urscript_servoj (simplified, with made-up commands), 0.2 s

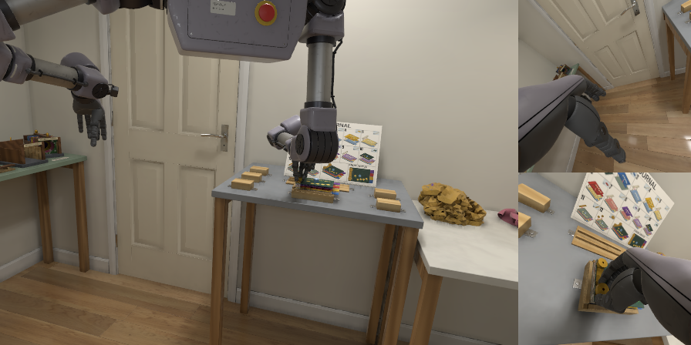R joints -16 0 106 -29 -68 57, 364 -348 78, 0 1 -100, 63 -77 -1, 17, tips 15 30 124, 22 63 125, 5 63 125, -12 43 56, -28 40 50. L joints -49 55 142 4 -55 53, 291 344 217, 0 0 -100, -100 0 0, 96, tips 15 12 123, 26 -105 124, 5 -106 125, -16 -106 122, -40 -102 103. Torso joints 757. Base. Camera -815 146 400, 93 -26 -24, -26 -96 7
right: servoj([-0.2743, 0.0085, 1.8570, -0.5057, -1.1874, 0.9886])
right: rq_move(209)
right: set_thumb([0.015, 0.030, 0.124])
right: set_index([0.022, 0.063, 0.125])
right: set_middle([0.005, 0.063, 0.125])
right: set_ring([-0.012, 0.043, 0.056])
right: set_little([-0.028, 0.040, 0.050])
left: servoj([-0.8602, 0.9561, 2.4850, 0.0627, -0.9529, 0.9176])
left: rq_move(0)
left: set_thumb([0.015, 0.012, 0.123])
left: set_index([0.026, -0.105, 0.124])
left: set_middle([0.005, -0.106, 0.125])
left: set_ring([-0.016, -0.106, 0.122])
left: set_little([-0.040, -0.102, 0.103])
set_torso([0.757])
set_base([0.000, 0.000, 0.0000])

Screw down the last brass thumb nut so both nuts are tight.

right: servoj([-0.1422, -0.0676, 1.7187, -0.7026, -1.4557, 1.4111])
right: rq_move(249)
right: set_thumb([0.016, 0.049, 0.118])
right: set_index([0.021, 0.055, 0.123])
right: set_middle([0.005, 0.054, 0.122])
left: servoj([-0.8515, 0.9396, 2.4867, 0.0727, -0.9597, 0.8967])
